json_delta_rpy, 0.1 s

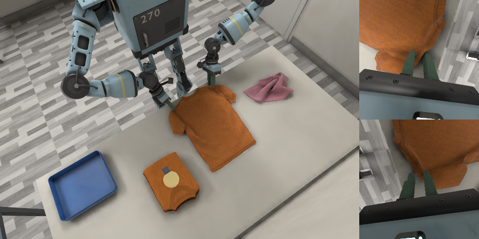R 352 -138 30, 42 28 -86, 90 -2 44, 20. L 355 114 27, 43 -27 -86, -89 1 -45, 20. Base. Camera 867 -329 999, -40 17 -90, 52 85 -7

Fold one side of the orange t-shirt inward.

{"right": {"position": {"x": -5.0, "y": -0.4, "z": 0.6}, "rotation": {"roll": -0.5, "pitch": 0.7, "yaw": 0.0}}, "left": {"position": {"x": -5.6, "y": -0.5, "z": 1.0}, "rotation": {"roll": -0.1, "pitch": 0.5, "yaw": -0.1}}}
